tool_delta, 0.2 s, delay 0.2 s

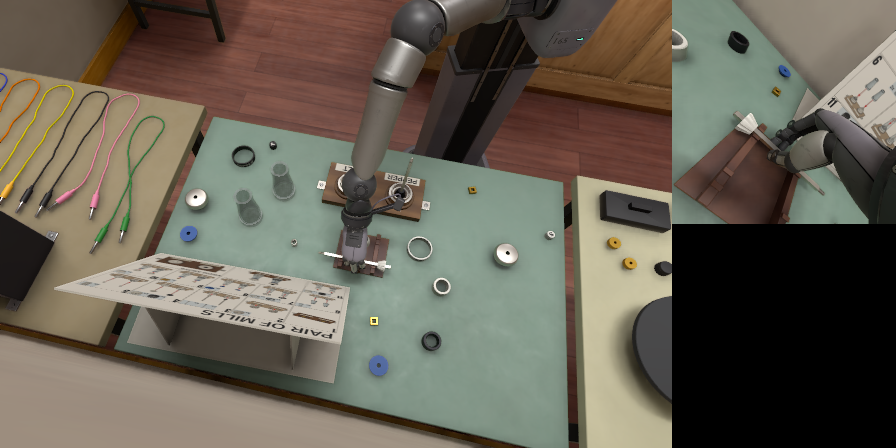R 69 867 295, 12 99 -3, -21 0 -98, 5, tips 13 29 105, 20 46 106, 6 49 105, -9 33 55. Base. Camera 897, 1 91 41, 100 -2 0

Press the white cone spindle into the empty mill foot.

R500500500500500500495t502519494i498493497m499490496r500500497 B500500500
